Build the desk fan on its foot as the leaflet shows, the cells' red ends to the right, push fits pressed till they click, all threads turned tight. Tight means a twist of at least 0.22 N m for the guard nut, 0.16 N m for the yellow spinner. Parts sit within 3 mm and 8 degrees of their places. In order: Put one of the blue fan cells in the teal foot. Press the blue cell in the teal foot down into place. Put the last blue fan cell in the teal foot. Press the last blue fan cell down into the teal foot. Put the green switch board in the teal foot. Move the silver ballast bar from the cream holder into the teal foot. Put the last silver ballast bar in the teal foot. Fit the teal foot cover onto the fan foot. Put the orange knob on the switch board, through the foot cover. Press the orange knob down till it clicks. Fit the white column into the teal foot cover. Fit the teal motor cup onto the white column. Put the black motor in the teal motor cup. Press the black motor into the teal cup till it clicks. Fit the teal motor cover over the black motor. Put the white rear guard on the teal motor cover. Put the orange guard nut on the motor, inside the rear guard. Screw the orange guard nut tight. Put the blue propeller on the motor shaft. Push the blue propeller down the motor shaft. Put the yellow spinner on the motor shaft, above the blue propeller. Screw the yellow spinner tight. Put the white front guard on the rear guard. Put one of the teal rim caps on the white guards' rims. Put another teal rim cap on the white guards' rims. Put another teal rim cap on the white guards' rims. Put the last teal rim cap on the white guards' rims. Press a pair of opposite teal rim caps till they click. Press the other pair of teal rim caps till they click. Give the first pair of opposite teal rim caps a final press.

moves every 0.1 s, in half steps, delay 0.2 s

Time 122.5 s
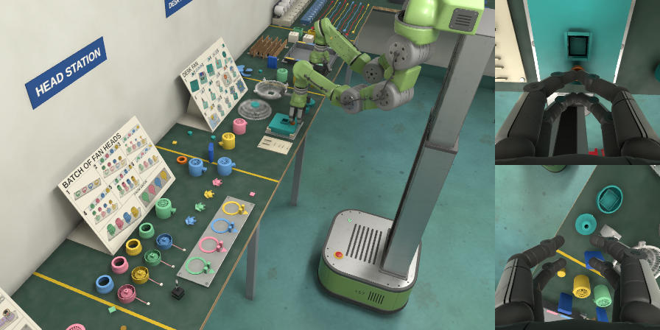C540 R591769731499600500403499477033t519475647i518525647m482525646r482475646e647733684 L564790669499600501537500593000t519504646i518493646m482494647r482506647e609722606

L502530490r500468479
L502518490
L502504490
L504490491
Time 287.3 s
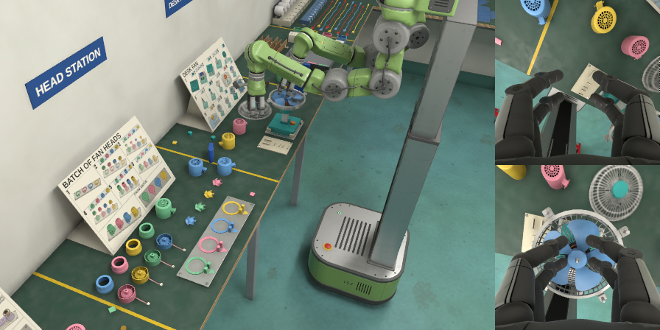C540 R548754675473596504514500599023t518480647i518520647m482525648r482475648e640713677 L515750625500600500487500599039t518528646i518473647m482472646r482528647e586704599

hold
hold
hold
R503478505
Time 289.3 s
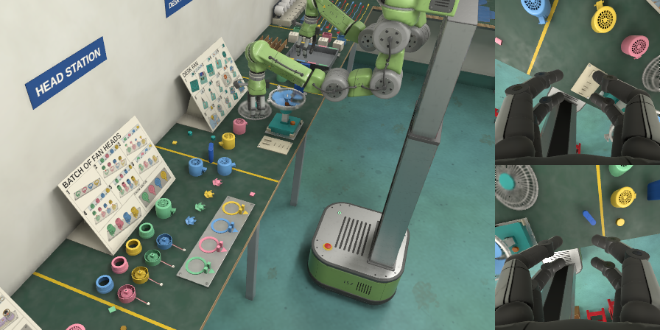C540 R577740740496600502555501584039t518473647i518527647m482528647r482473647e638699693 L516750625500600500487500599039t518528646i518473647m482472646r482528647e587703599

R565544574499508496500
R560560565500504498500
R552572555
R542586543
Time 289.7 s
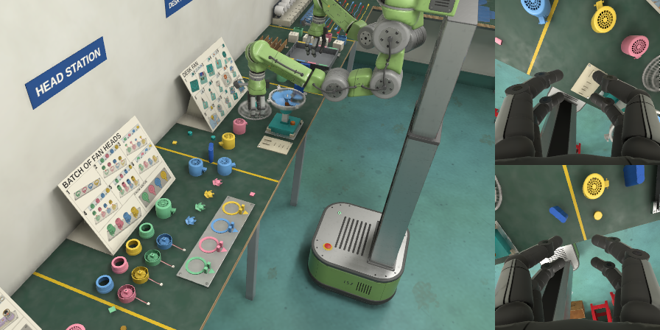C540 R591748758500600499561501579039t518473647i518527647m482528647r482473647e639700699 L516750625500600500487500599039t518528646i518473647m482472646r482528647e587703599

R533596531
R524604521
R516604513
R509596506
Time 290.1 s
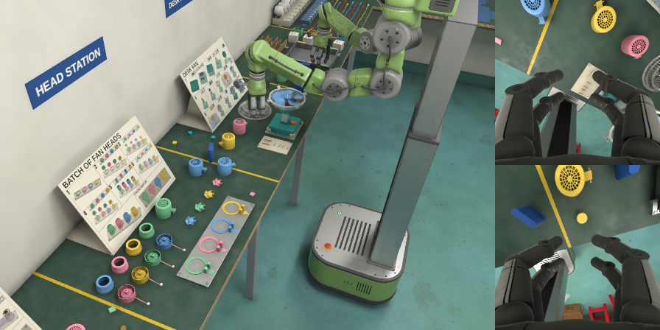C540 R599765766500600499561501579039t518473647i518527647m482528647r482473647e642707703 L516750625500600500487500599039t518528646i518473647m482472646r482528647e587703599

R504586503
R500568498
R501550496
R498526498
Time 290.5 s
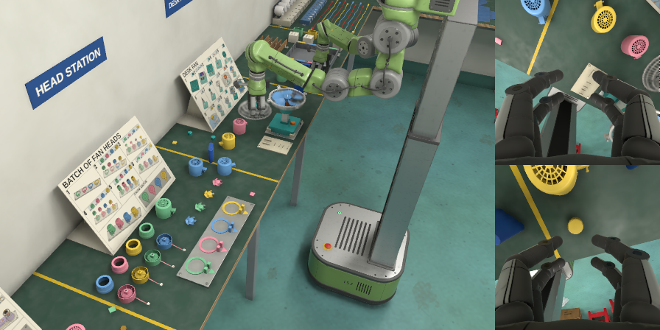C540 R602788769500600499562500579039t518473647i518527647m482528647r482473647e642714704 L516750625500600500487500599039t518528646i518473647m482472646r482528647e587703599

hold
hold
hold
hold
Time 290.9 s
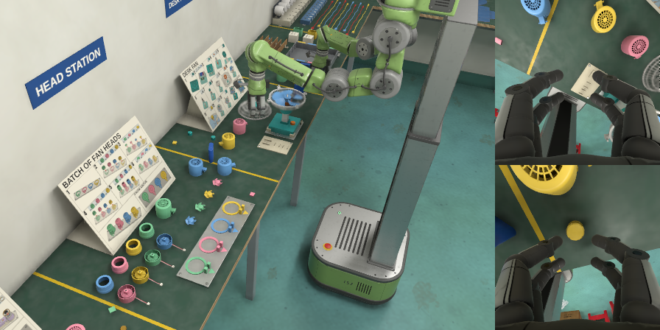C540 R601793769500600500561500579039t518473647i518527647m482528647r482473647e641716705 L516750625500600500487500599039t518528646i518473647m482472646r482528647e587703599

hold
R500498498
hold
R501496496
hold
R500498498
hold
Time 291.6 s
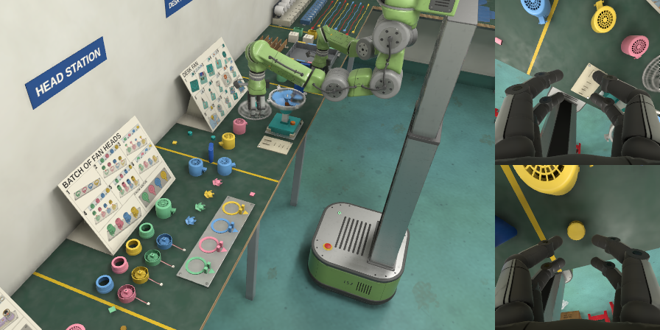C540 R601793769500600500561500579039t518473647i518527647m482528647r482473647e642716704 L516750625500600500487500599039t518528646i518473647m482472646r482528647e587703599

R498508500
R493522503
R493528503
R498526502
R500516498
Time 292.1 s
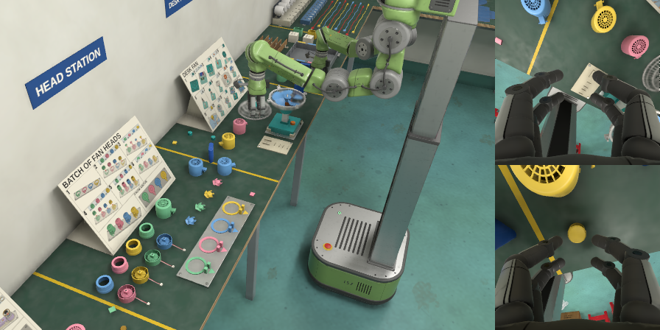C540 R600796769500600500561500579039t518473647i518527647m482528647r482473647e641716705 L516750625500600500487500599039t518528646i518473647m482472646r482528647e587703599

hold
hold
R502498498
Rt500505500i500495500m500494500r500505500
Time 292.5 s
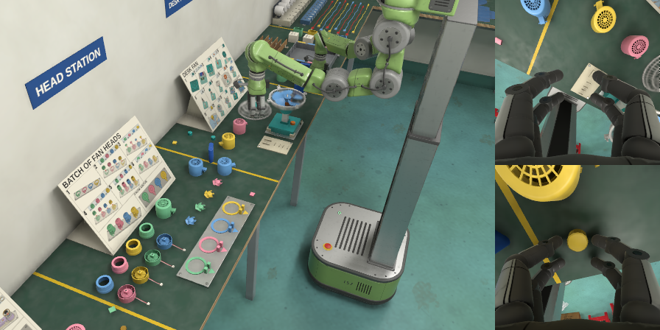C540 R600800769500600500561500579039t518473647i518527647m482528647r482473647e640716706 L516750625500600500487500599039t518528646i518473647m482472646r482528647e587703599

hold
Rt500505500i500495500r500505500
Rt500505500i500495500m500494500r500505500
Rt500505500i500495500m500494500r500505500
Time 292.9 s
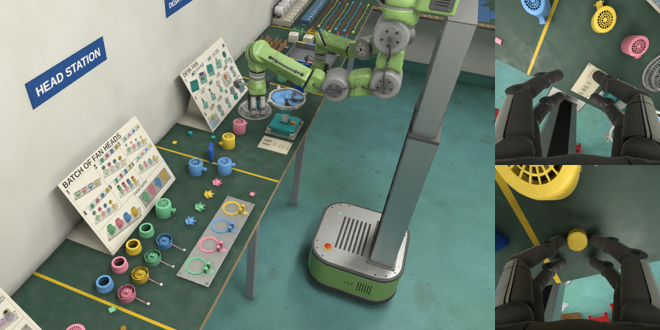C540 R600800769500600500561500579032t518476647i518524647m482524647r482476647e640716706 L516750625500600500487500599039t518528646i518473647m482472646r482528647e587703599

Rt500505500i500495500m500494500r500505500
Rt500500499i500499500m500494500r500505500
Rt500499500m500494500r500505500
Rm500494500r500505500
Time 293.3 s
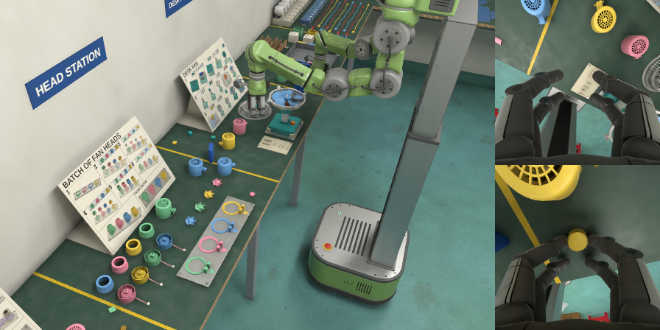C540 R600800769500600500561500579024t518480647i518521647m482518647r482481647e640716706 L516750625500600500487500599039t518528646i518473647m482472646r482528647e587703599

Ri500500499m500494500r500506500
Rm500494500r500506500
Rm500494500r500506500
Rm500495500r500506500
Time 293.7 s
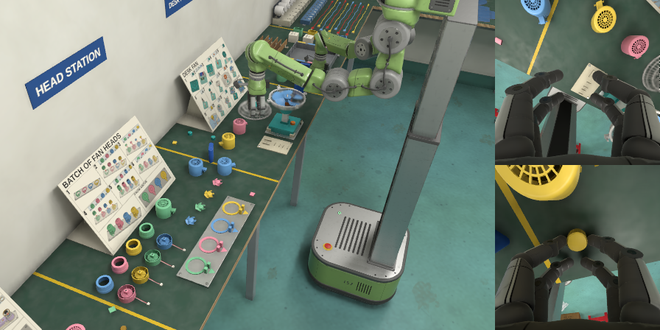C540 R600800769500600500561500579026t518479647i518521647m482511647r482487647e640716706 L516750625500600500487500599039t518528646i518473647m482472646r482528647e587703599

Rt500503499i500498500m500498499r500502499
Rt500512496i500486495m500487493r500513493
Rt500520492i500474489m500475485r500524486
Rt500524490i500467484m500469480r500530481
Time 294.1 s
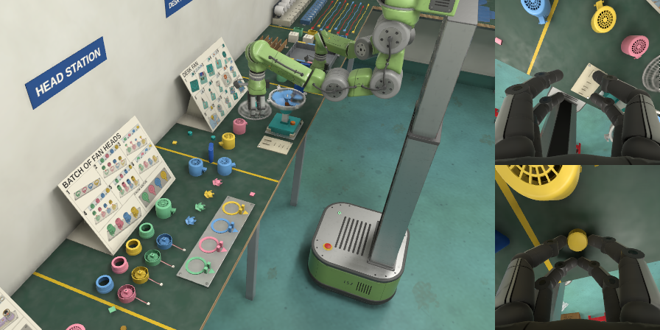C540 R600800769500600500561500579026t518479647i518521647m482506647r482492647e640716706 L516750625500600500487500599039t518528646i518473647m482472646r482528647e587703599

Rt500522490
Rm500471481
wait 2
R500476498
R500452498
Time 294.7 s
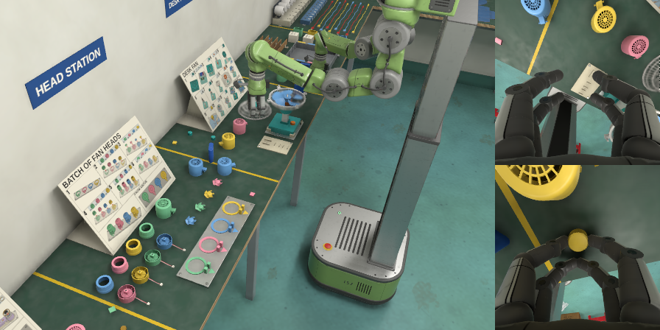C540 R600800769500600500561500579021t518483646i518520646m482504646r482494646e640716706 L516750625500600500487500599039t518528646i518473647m482472646r482528647e587703599

R499428496
R496412491
R489402484
R483398474
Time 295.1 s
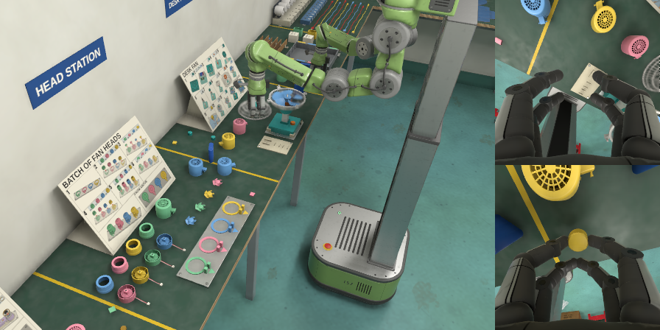C540 R599788769500600501561500579021t518483646i518520646m482504646r482494646e641715705 L516750625500600500487500599039t518528646i518473647m482472646r482528647e587703599

R473404464
R463414452498498500500
R453428438498490500500
R448442426498482498500
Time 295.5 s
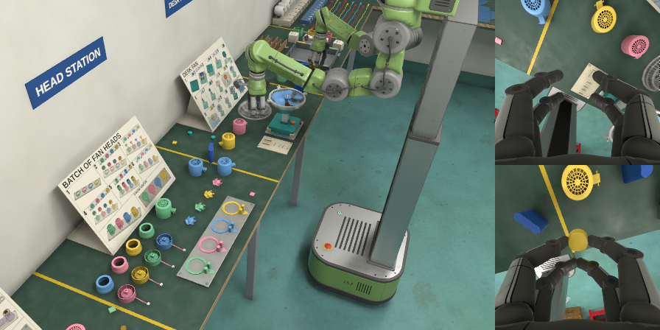C540 R594767763499600501561500579021t518483646i518520646m482504646r482494646e641710701 L516750625500600500487500599039t518528646i518473647m482472646r482528647e587703599

R445458418498476498500
R444470411498470500500
R447480410498464500500
R450486406498462502500
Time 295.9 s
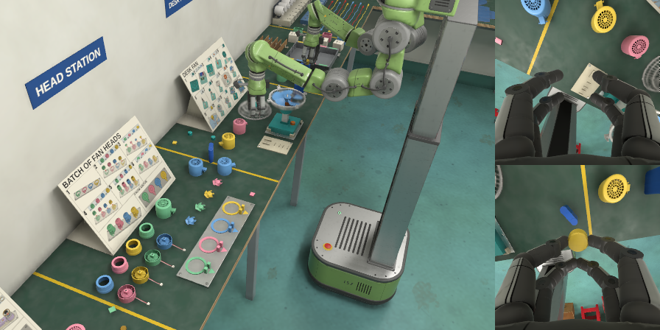C540 R583756747500600501549499587021t518483646i518520646m482504646r482494646e639705696 L516750625500600500487500599039t518528646i518473647m482472646r482528647e586703599

R454488403500460502500
R459490402500460500500
R461490400498460500500
R465490399498458500500
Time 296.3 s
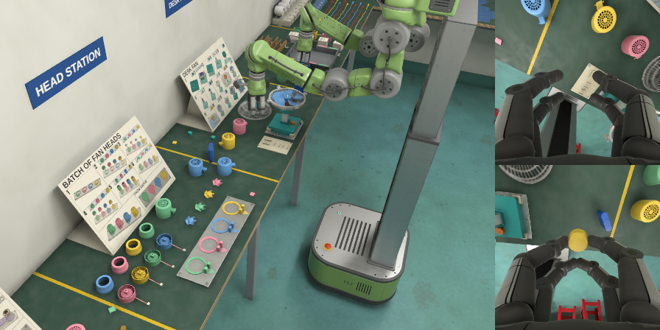C540 R571752726500600501521499598021t518483646i518520646m482504646r482494646e638704690 L516750625500600500487500599039t518528646i518473647m482472646r482528647e587703599

R469488400498460502500
R473486399498462502500
R478486398498464500500
R482486398498466500500
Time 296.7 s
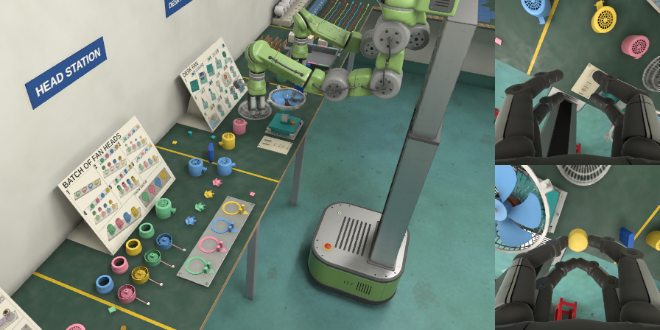C540 R563750704500600501490499600021t518483646i518520646m482504646r482494646e637703684 L516750625500600500487500599039t518528646i518473647m482472646r482528647e587703599

R484488407498472502500
R489496422498478502500
R494510448498486500500
R497520473498492500500
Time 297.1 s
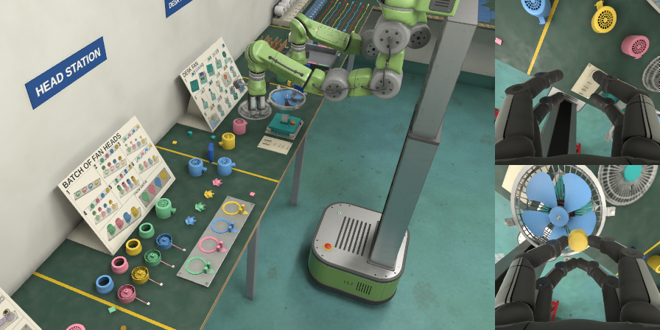C540 R559748683500600501467499594021t518483646i518520646m482504646r482494646e635701680 L516750625500600500487500599039t518528646i518473647m482472646r482528647e587703599

R500514490
R502504498500500502500
hold
hold
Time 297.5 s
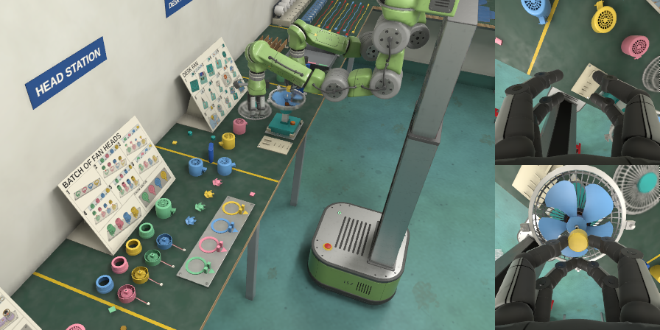C540 R558751677500600500462500593021t518483646i518519646m482504646r482494646e634702678 L516750625500600500487500599039t518528646i518473647m482472646r482528647e587703599

hold
hold
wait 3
R495508497496500497500
R487516491493500494500
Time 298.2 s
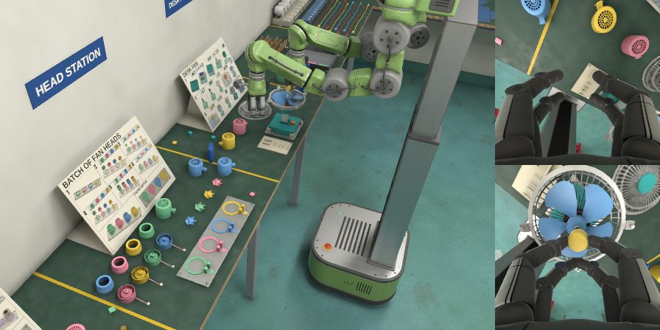C540 R558751677500600500462500593021t518483646i518519646m482504646r482494646e634702678 L516750625500600500487500599039t518528646i518473647m482472646r482528647e587703599

R491516494495500497500
R498512498
R502510500
R504510501
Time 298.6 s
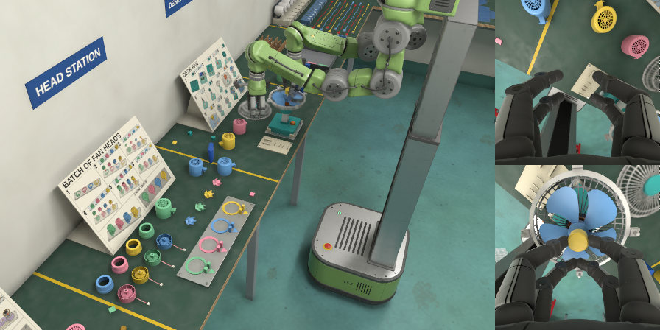C540 R556754676503600497462504593021t518483646i518519646m482504646r482494646e631703678 L516750625500600500487500599039t518528646i518473647m482472646r482528647e587703599

R504510501
R502510498
hold
R502502500
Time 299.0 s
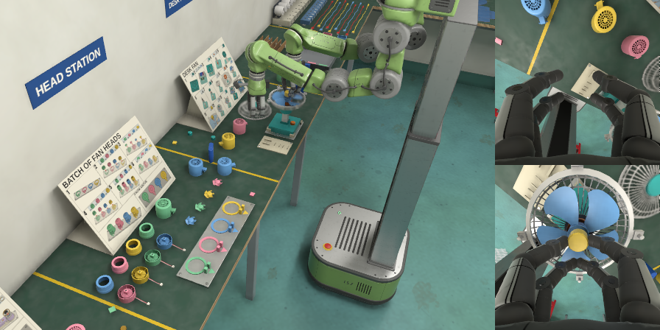C540 R556756676502600497462504593021t518483646i518519646m482504646r482494646e631704678 L516750625500600500487500599039t518528646i518473647m482472646r482528647e587703599

hold
hold
R505502497500532500500t500517493i500473489m500476486r500524486
R504502491500566500500t500515494i500477491m500479488r500521489
R503502486500588500500t500513495i500480492m500482490r500518490
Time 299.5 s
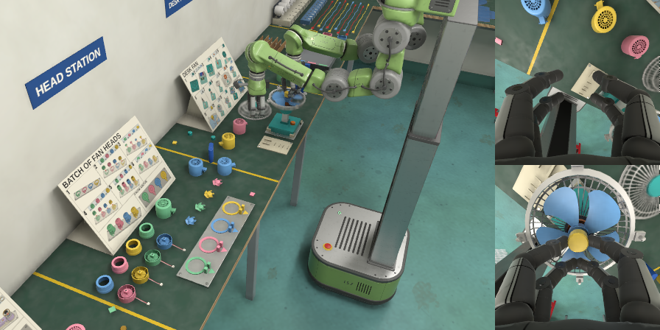C540 R556757676502600497462504593020t518483646i518519646m482504646r482494646e631704678 L516750625500600500487500599039t518528646i518473647m482472646r482528647e587703599

R501502484500600500500t500511496i500482494m500484492r500516492
R499502485498604500500t500510496i500483494m500485492r500515492
R495502487498606500500i500484495m500486493r500514493
R493502486500608498500i500485495r500514494
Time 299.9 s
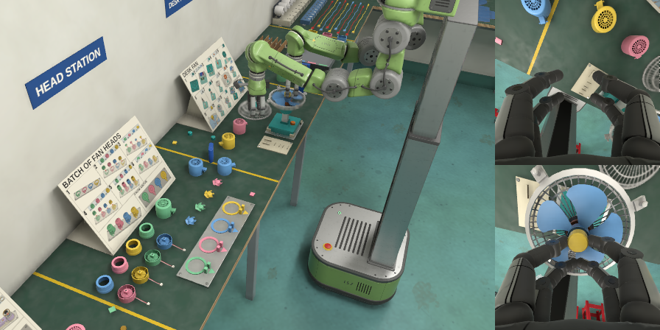C540 R556757673499600496522504597021t518482646i518519646m482504646r482494646e632708677 L516750625500600500487500599039t518528646i518473647m482472646r482528647e587703599

R490502490500608498500
R487502491500608500500r500515493
R487502495500608500500
R486502499500608500500
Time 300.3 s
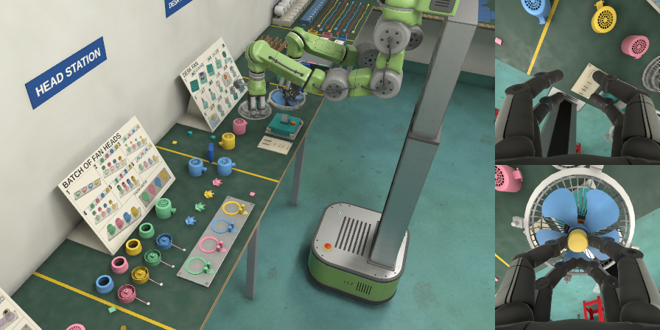C540 R554757671497600497586504552021t518482646i518519646m482504646r482493646e631712677 L516750625500600500487500599039t518528646i518473647m482472646r482528647e586703599

R485502501500608502500
R487502505500606502500
R488502508498606500500
R489502512498608500500
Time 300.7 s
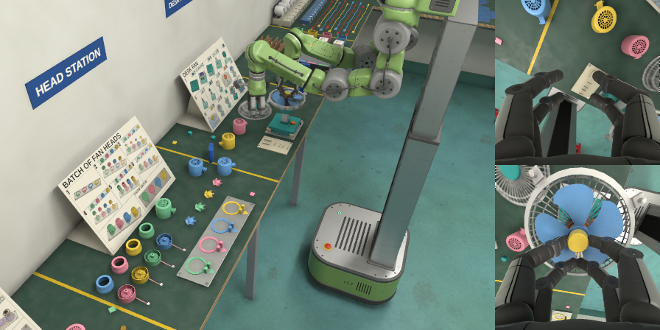C540 R550757670496600501596505473021t518482646i518519646m482504646r482493646e628715676 L516750625500600500487500599039t518528646i518473647m482472646r482528647e586703599

R491502515500608500500
R495502515500608500500
R499502516500608500500
R503502517500608500500
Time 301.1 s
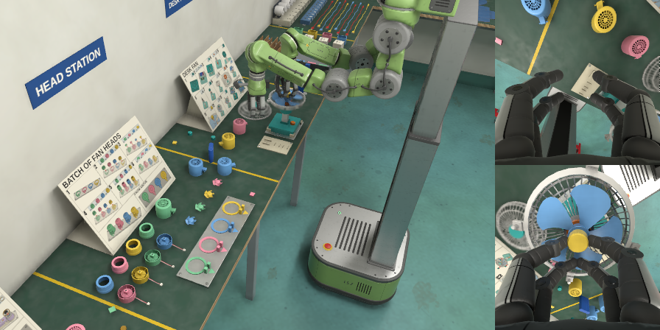C540 R548757672497600503556504417021t518482646i518520646m482504646r482493646e623716676 L516750625500600500487500599039t518528646i518473647m482472646r482528647e587703599

R505500517500606500500
R509502516502608500500
R511502515502608500500i499484495
R514500513500606502500
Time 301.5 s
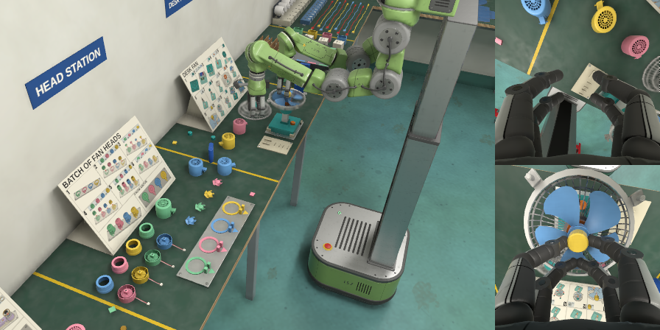C540 R548757676501600504470504405021t518482646i518520646m482504646r482493646e621717677 L516750625500600500487500599039t518528646i518473647m482472646r482528647e587703599

R516500509500608502500
R517502507500608500500
R518502504500604498500
R518500502500594498500
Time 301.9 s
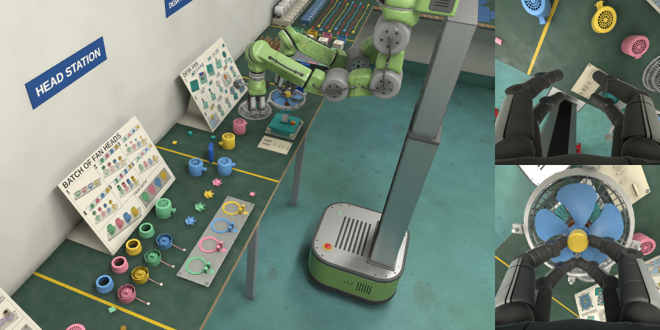C540 R550757678503600502410504457021t518482646i518519646m482504646r482493646e622719678 L516750625500600500487500599039t518528646i518473647m482472646r482528647e587703599

R516500499500578500500t501508498i499488496m500489495r500511495
R510502500500546500500t500503499i500496499m500496498r500504498
Rt500499500i500501500m500501500r500499500
Rt500499500i500501500m500501500r500499500
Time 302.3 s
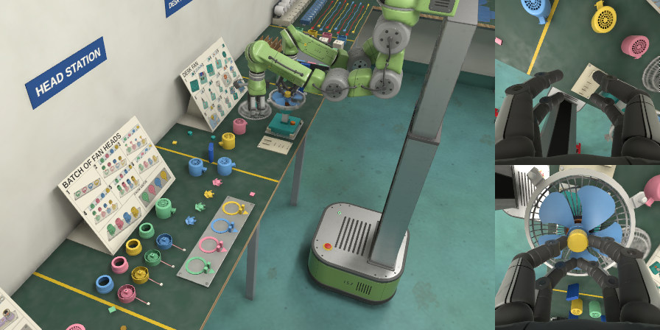C540 R553757679504600500403504524022t518482646i518519646m482504646r482493646e624720678 L516750625500600500487500599039t518528646i518473647m482472646r482528647e587703599

Rt500498500i500501500m500502500r500498500
Rt500498500i500502500m500502500r500498500
R502498498t500494500i500506500m500507500r500493500
Rt500493500i500509500m500515500r500485500
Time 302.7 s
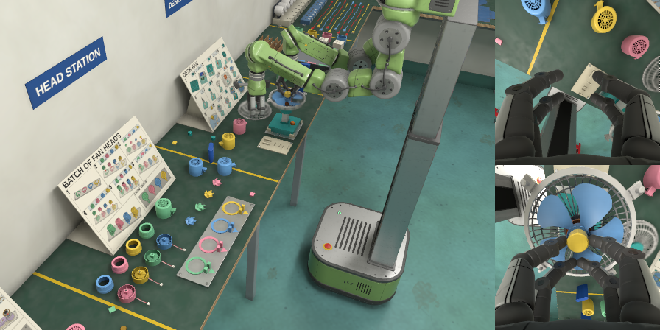C540 R553758679504600499405504531025t518480647i518522646m482506647r482491646e624720678 L516750625500600500487500599039t518528646i518473647m482472646r482528647e587703599

Rt500496500i500506500m500516500r500486500
R502498500t501500500i500502500
R502498500500496500500t500502500i500498500m500507500
R498498502500470500500i500496500r500498500
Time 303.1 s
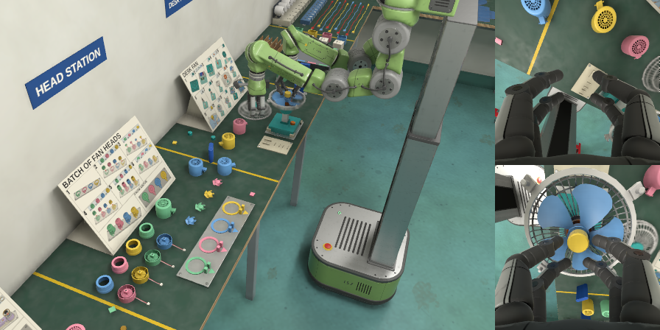C540 R554758679504600499405504531039t518473647i518529646m482518646r482480646e624720678 L516750625500600500487500599039t518528646i518473647m482472646r482528647e587703599

R493498503500440500500
R490498500500416500500
R486498497500400502500
R487498495500396502500
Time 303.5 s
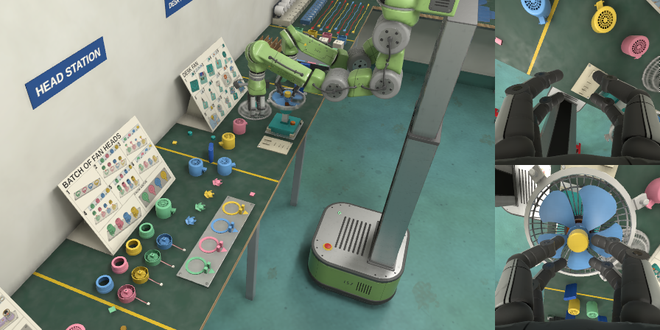C540 R553758679505600500400505508035t518475647i518526646m482525646r482475646e623719678 L516750625500600500487500599039t518528646i518473647m482472646r482528647e587703599

R489498494500396500500
R492498490500396500500
R492498488500396500500
R495498487500394502500
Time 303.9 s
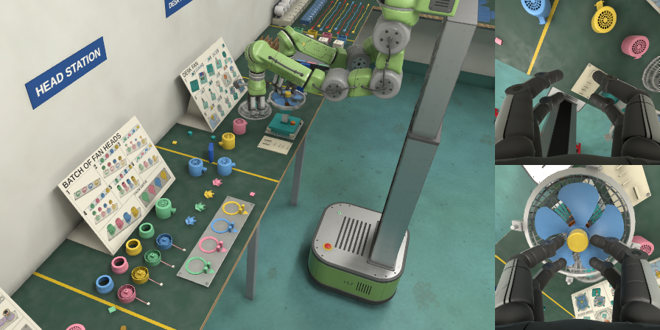C540 R549757678503600503423504436034t518475647i518525646m482525646r482475646e622716677 L516750625500600500487500599039t518528646i518473647m482472646r482528647e587703599

R499498485500394502500
R503500484500396500500
R503498484500396500500
R507498485500396500500
